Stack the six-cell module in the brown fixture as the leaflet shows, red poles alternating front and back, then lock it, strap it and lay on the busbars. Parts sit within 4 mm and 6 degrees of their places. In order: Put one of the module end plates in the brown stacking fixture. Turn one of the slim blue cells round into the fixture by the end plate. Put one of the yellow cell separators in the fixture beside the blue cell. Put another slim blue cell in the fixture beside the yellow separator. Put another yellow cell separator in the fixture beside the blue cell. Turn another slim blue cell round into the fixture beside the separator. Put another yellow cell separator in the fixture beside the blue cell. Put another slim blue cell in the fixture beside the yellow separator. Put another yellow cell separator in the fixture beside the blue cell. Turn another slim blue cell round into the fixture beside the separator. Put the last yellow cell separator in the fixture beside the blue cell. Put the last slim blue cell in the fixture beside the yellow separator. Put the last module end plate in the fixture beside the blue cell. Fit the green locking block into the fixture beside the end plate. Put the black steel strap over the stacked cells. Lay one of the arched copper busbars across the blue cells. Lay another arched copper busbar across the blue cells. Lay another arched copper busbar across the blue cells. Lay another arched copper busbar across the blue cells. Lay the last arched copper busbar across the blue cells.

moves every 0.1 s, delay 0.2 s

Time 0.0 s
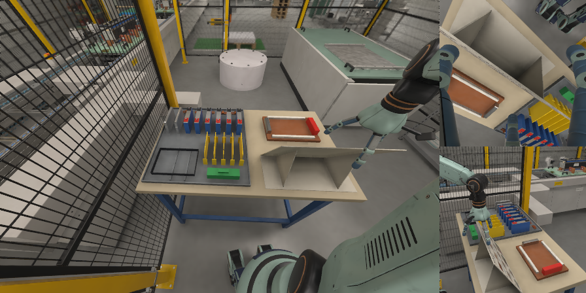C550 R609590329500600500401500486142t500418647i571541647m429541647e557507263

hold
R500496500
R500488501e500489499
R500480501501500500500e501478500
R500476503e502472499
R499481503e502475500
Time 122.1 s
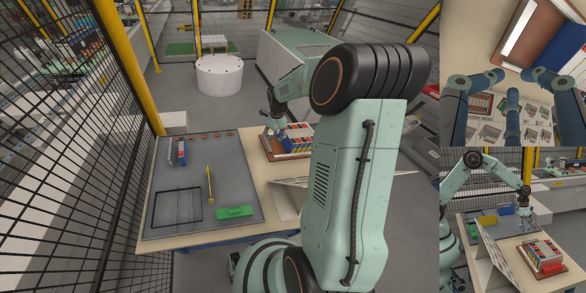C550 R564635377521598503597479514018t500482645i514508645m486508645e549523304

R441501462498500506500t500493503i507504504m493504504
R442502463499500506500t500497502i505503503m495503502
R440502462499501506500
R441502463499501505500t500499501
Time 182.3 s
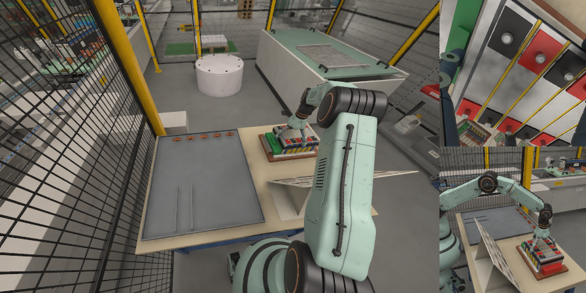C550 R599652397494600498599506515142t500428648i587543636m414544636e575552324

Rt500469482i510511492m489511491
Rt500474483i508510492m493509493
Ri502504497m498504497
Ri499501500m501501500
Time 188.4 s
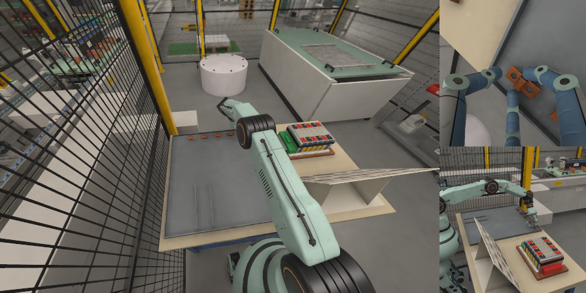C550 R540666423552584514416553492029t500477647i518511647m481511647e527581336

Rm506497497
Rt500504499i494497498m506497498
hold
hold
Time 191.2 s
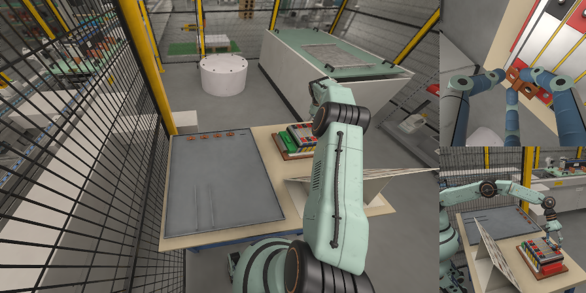C550 R646636416551585513415552492023t500481647i517509647m483509647e581566329

Ri494500498
Rm505500498
hold
Rm506500498
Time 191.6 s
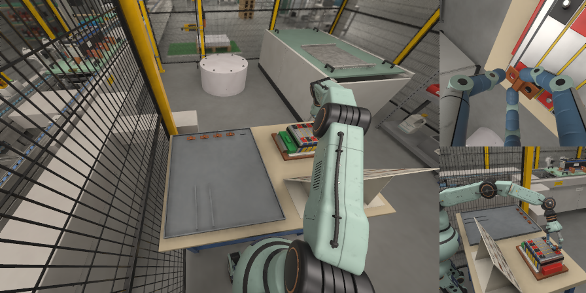C550 R646636416552585513415553492023t500481646i517510647m483509647e581566329

R499501500
R498504500499499499500
R498505500499498499500m506499498
R499505499i494499498
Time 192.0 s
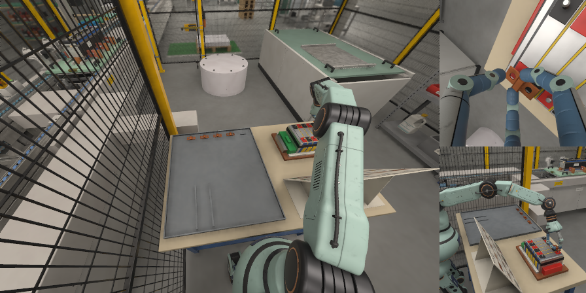C550 R646637416552585513416553492023t500481646i517510647m483510647e581566329

R500505499
R500506500
R500506500
R500505500
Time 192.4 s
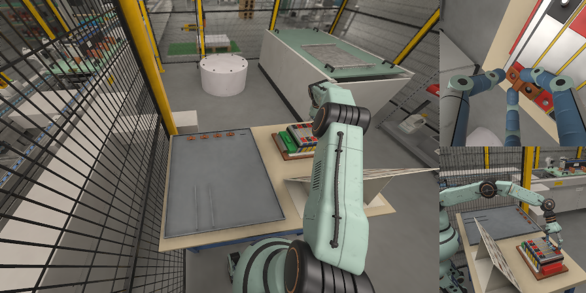C550 R646639416552584513416554490023t500481646i517510647m483510647e581567329

R500504500t500490500i503505498m497505498
Ri505506498m496506498
Rt500492500i506506499m495506498
Ri506505500m494504500
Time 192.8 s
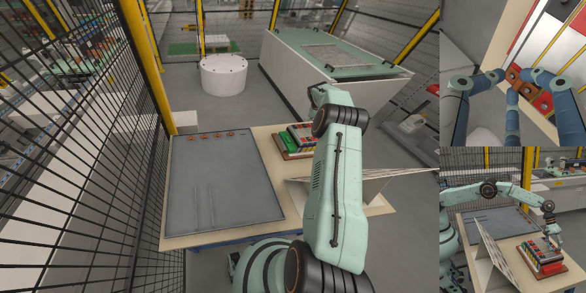C550 R646641416552584513416554490028t500476647i518511646m482511646e581567329

Ri505502501m494503501
Rm496500501
Ri504500502m498499501
hold
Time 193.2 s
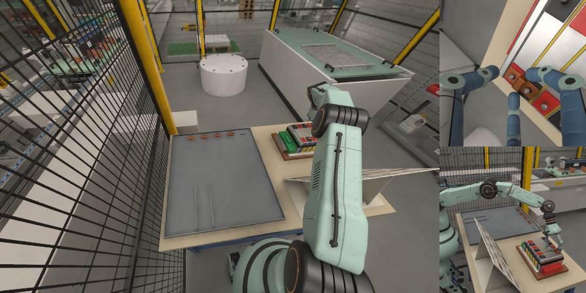C550 R646641416552584513416554490041t500471647i523515645m476516645e581567329

hold
R500492500i503501502
R499484500t500499500i504502502
R493486500i501501500
R483494501500500501500
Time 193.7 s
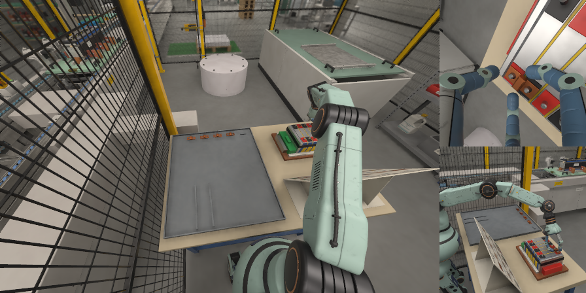C550 R646639416552584513416553490043t500471647i526515647m474515646e581566329

R467497500499500502500i499500499
R453497499499500502500
R443500496500500503500
R437504493500500503500
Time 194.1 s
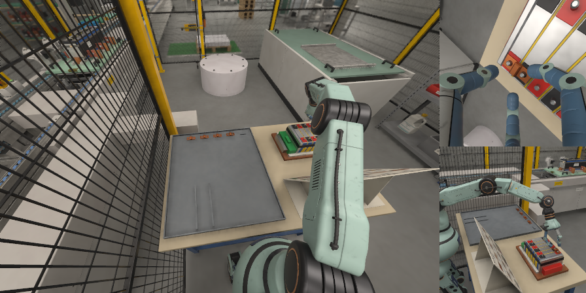C550 R635636416551585513415552490044t500470647i527515647m474515646e574559328

R437508490499500504500
R437510489499500504500
R438511490499501504500
R437512493499501504500
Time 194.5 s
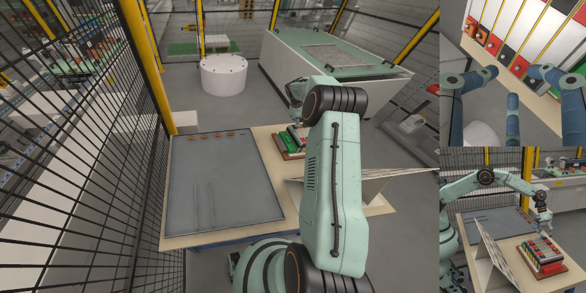C550 R609638413547587513413548490044t500470647i526515647m474515646e562549326

R438512497499500504500
R436512501499500504500
R436512506499500503500
R437512510499500503500
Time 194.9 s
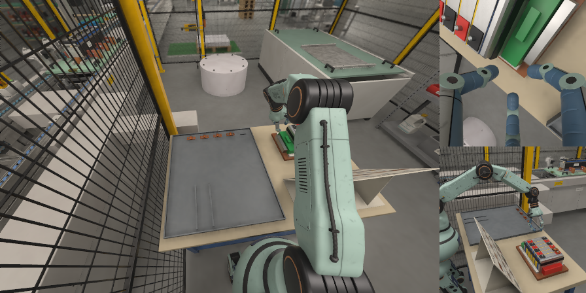C550 R585642411543589513411545490044t500470647i526515647m474515646e553547325

R439512512499500504500
R440512513500500504500
R439514513500500504500
R440516511500500504500
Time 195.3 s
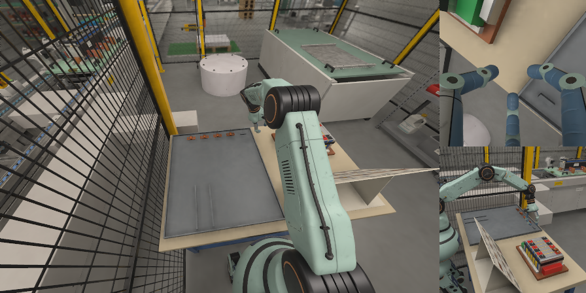C550 R554648415539592511409540490044t500470647i526515647m474515646e537557330

R444517508500499503500
R451517504500499503500
R464514502
R478510501
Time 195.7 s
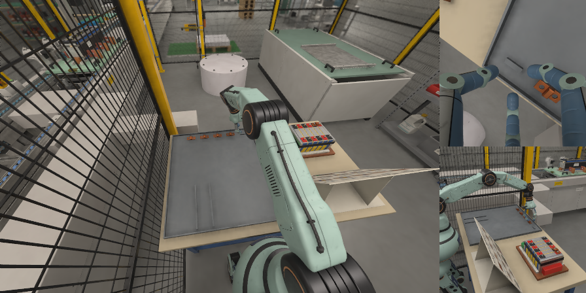C550 R528655419535593511407536489044t500470647i526515647m474515646e526570333

R490505501500500501500
hold
hold
hold
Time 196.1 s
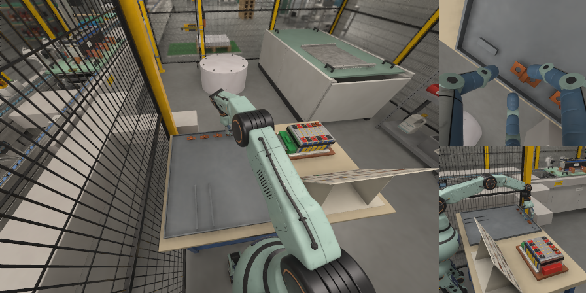C550 R520659420533594511407534489044t500470647i526515647m474515646e523575333

hold
hold
R501500501
hold
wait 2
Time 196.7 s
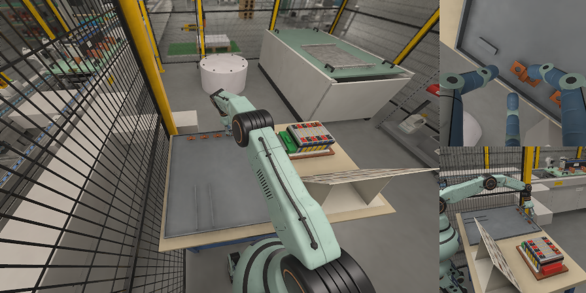C550 R520659420533594511407534489044t500470647i526515647m474515646e523575333

R500506499
R500512499
R499515500
R499514500t500506500i495497500m504497500
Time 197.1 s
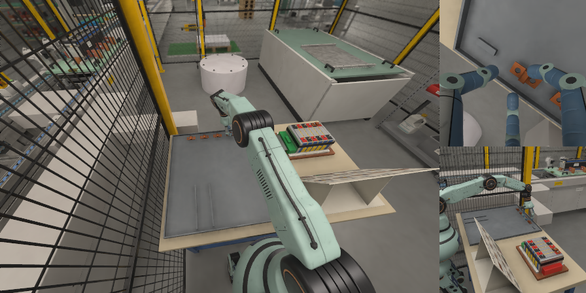C550 R520661420533594511407534489044t500470647i526515647m474515646e523576333

R500511500t500502500i498499500m501499500
R500507500t500505498i494497498m505497498
R500503500t500505500i496498500m503498500
Rt500504500
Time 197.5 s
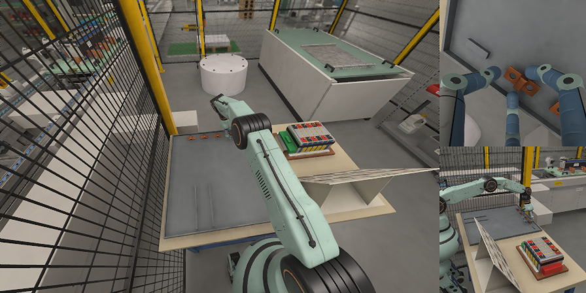C550 R520666420533594511407534489038t500474646i523513646m477513646e523579334

Ri498499501
Rt500504501i496498501m503499501
Rt500503500i496498500m503498500
Ri497498500m504498500
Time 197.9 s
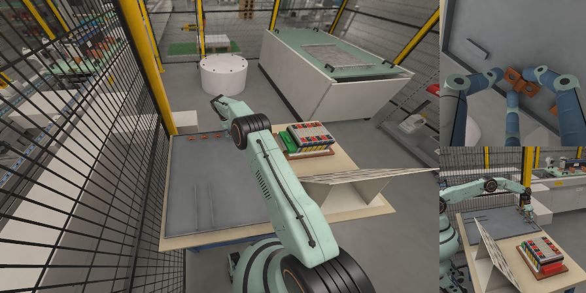C550 R520666420533594511407534489030t500478646i520512647m479512646e523579334

Rt500503499i496498498m503498499
Rt500504498i494496497m505497498
hold
Rt500503499i494497498m505498498
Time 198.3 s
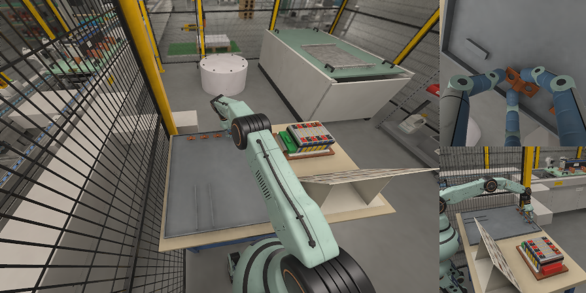C550 R520666420533594511407534489023t500482646i517509646m482510646e523579334

hold
R500495500
R500488500t500496502i500502501m502501501
R504475500i501503501
